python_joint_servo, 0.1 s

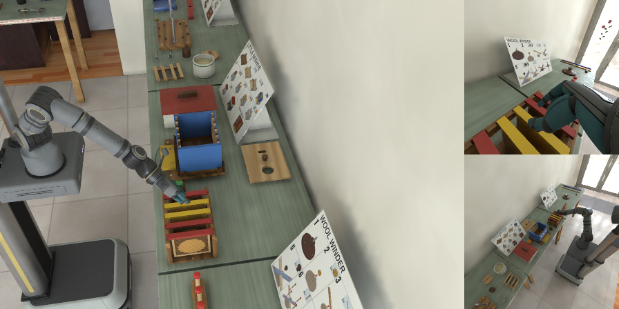R joints 53 33 27 103 64 -16 -22, 559 -285 189, 58 12 -81, 28 -96 6, 16, tips 13 19 105, 13 59 105, 5 36 63. Torso joints 585. Base. Camera 552 -1316 1350, 12 72 -69, 99 -16 0
arm.servo_j([0.932, 0.571, 0.476, 1.805, 1.119, -0.285, -0.390])
arm.gripper.move(0.016)
arm.move_thumb(0.013, 0.019, 0.105)
arm.move_index(0.013, 0.059, 0.105)
arm.move_middle(0.005, 0.036, 0.063)
torso.move(0.585)
base.move(0.000, 0.000, 0.000)

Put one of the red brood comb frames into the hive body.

arm.servo_j([0.989, 0.700, 0.485, 1.670, 1.125, -0.342, -0.324])
arm.move_thumb(0.012, 0.019, 0.104)
arm.move_index(0.012, 0.059, 0.105)
arm.move_middle(0.005, 0.036, 0.062)
